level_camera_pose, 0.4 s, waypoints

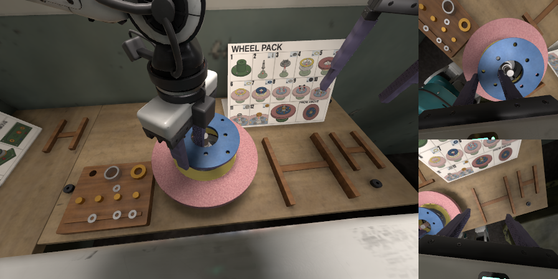R 290 180 256, 0 100 0, 93 0 -36, 96. L -40 289 174, -2 100 0, 48 1 88, 55. Base. Head -5 54. Camera 482, 0 81 59, 100 0 0
R573545314500600500593500464096 L490572293498600500548501588055 B500500500 E500500

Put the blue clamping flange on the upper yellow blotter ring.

R572545314 L490580293499600501548500588045
